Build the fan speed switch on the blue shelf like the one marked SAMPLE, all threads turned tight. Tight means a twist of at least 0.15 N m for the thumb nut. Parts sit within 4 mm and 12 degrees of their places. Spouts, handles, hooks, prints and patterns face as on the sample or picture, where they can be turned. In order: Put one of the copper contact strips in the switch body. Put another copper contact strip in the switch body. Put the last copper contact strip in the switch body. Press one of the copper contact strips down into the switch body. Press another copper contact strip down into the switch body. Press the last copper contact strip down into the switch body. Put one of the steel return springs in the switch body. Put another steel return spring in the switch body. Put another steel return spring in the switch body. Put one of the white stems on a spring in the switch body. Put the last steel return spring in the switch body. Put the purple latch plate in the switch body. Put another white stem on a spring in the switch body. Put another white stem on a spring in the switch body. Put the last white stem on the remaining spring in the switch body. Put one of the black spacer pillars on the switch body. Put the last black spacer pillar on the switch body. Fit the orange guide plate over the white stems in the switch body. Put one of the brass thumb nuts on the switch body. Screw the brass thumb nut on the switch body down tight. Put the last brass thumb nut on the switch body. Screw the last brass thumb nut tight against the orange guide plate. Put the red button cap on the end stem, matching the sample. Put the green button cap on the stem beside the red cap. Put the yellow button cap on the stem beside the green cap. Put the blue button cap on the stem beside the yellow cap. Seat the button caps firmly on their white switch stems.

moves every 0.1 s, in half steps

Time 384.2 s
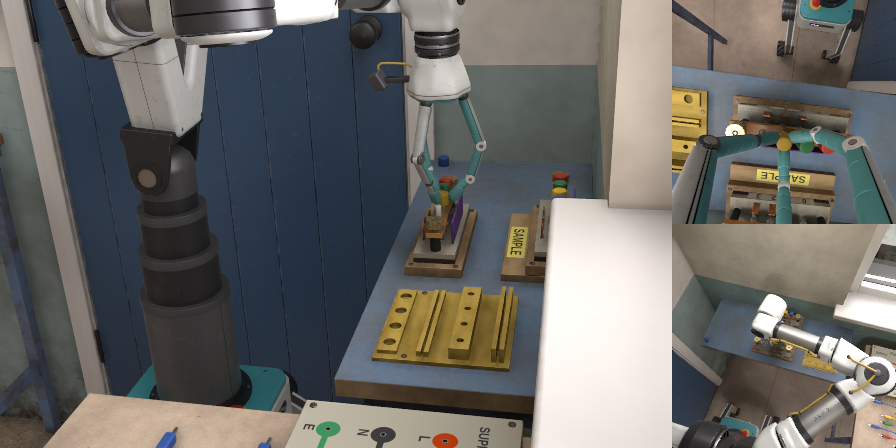C524 R530619537501600501561499580013t500488698i511507699m488507699e469532469

hold
R496516500
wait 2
R496512502t500513495i482489492m519489492
R498508502t500505499i494496498m507496498
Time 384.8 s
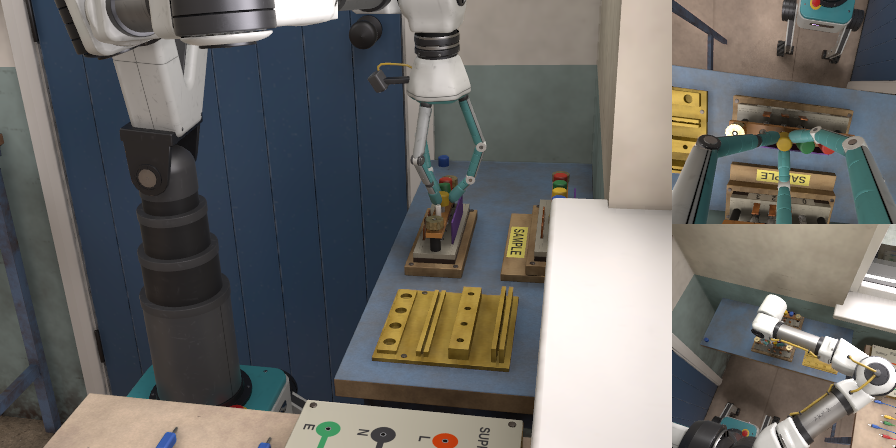C524 R530619537501600501561499580014t500488698i511507699m488507699e469533469

R498504502t500499500i501500500m499500500
R498502502t500499500i501501500m499500500
R498500502t500498500i501501500m499501500
Rt500498500i502501500m498501500
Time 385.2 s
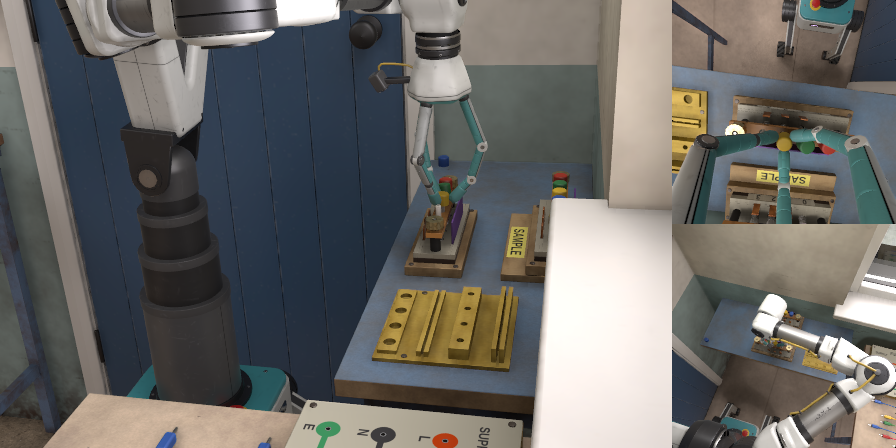C524 R530619537500600501561499580018t500486698i513508699m486508699e469533469

R496498502t500496500i503502500m497502500
hold
Ri502501500m497501500
Rt500498501
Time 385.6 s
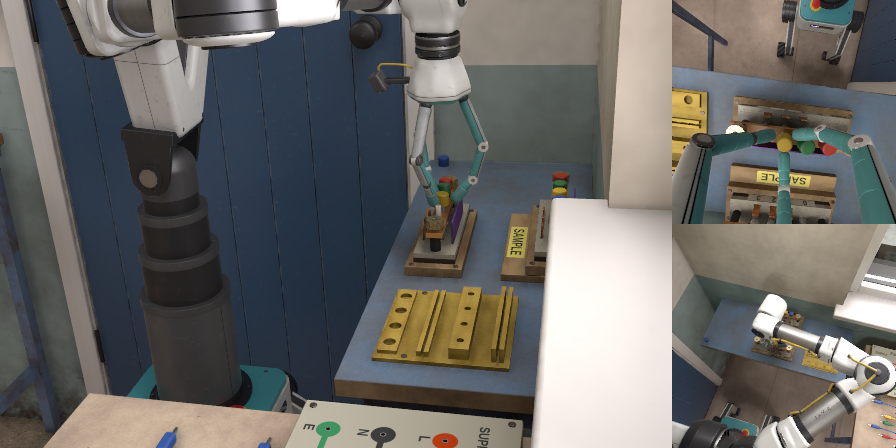C524 R529619537500600501561499580026t500481699i516510699m483510700e469532469

Ri501500501
hold
R500496504
R500482504
R500466508
R501450520
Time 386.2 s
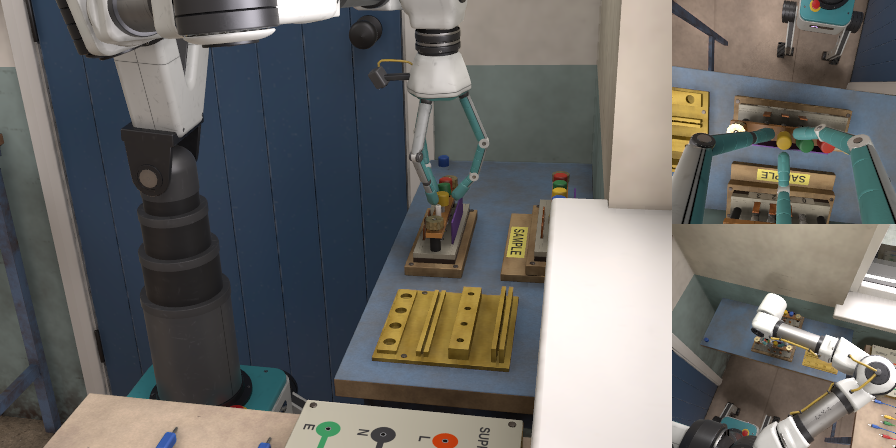C524 R530618537500600500561500580027t500480699i517510700m482510700e469532469

R503444538500498500500e516468516
R508458568500496500500e539470535
R510482594e559476548
R513504618500494500500
